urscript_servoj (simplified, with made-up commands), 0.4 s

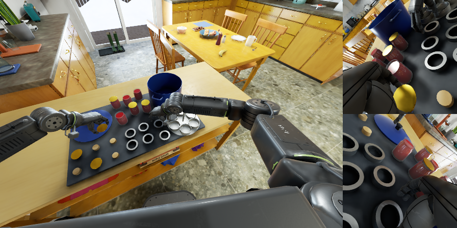R joints 67 28 -88 97 60 -48 14, 502 20 50, 0 0 -100, 52 85 0, 66, tips 13 0 105, 20 78 106, 5 79 105, -8 33 56, -18 33 50. L joints 48 77 -63 114 80 -43 -6, 467 287 97, 1 -2 -100, -77 64 -2, 30, tips 13 -9 105, 13 -67 105, 5 -37 61, -8 -34 54, -18 -33 49. Torso joints 719. Base. Camera 128 -7 583, 61 -8 -79, -12 -99 0
right: servoj([1.1717, 0.4947, -1.5322, 1.6911, 1.0484, -0.8338, 0.2503])
right: rq_move(47)
right: set_thumb([0.013, 0.000, 0.105])
right: set_index([0.020, 0.078, 0.106])
right: set_middle([0.005, 0.079, 0.105])
right: set_ring([-0.008, 0.033, 0.056])
right: set_little([-0.018, 0.033, 0.050])
left: servoj([0.8355, 1.3513, -1.0959, 1.9918, 1.4031, -0.7468, -0.1063])
left: rq_move(159)
left: set_thumb([0.013, -0.009, 0.105])
left: set_index([0.013, -0.067, 0.105])
left: set_middle([0.005, -0.037, 0.061])
left: set_ring([-0.008, -0.034, 0.054])
left: set_little([-0.018, -0.033, 0.049])
set_torso([0.719])
set_base([0.000, 0.000, 0.0000])

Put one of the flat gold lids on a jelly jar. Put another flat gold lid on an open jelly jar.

right: servoj([1.1723, 0.4955, -1.5319, 1.6944, 1.0471, -0.8351, 0.2527])
right: set_middle([0.005, 0.080, 0.105])
left: servoj([0.9920, 1.0399, -1.1109, 1.7874, 1.2955, -0.9130, -0.0183])
left: rq_move(164)
left: set_thumb([0.013, -0.010, 0.105])
left: set_index([0.013, -0.066, 0.105])
left: set_little([-0.017, -0.033, 0.049])
set_base([0.000, 0.000, 0.0001])
